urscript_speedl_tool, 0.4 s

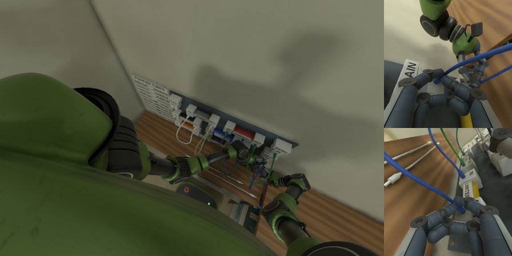R 447 918 188, -64 43 63, 8 -79 61, 0, tips 0 7 139, 12 19 146, -12 -19 99. L 427 801 201, 92 40 -7, -39 84 -36, 0, tips 0 -4 140, 12 -16 145, -12 20 98. Base. Camera 1794, 0 87 49, 100 0 0

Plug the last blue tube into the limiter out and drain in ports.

speedl(in_tool([-0.003, 0.006, 0.000, 0.00, 0.00, 0.00]), a=5) # right
rq_move(255) # right
set_thumb([0.000, 0.000, 0.000]) # right
set_index([0.000, 0.000, 0.000]) # right
set_middle([0.000, 0.000, 0.000]) # right
speedl(in_tool([-0.001, -0.002, 0.001, 0.00, 0.00, 0.00]), a=5) # left
rq_move(255) # left
set_thumb([0.000, 0.000, 0.000]) # left
set_index([0.000, 0.000, 0.000]) # left
set_middle([0.000, 0.000, 0.000]) # left
set_base([-0.003, 0.000, -0.004])
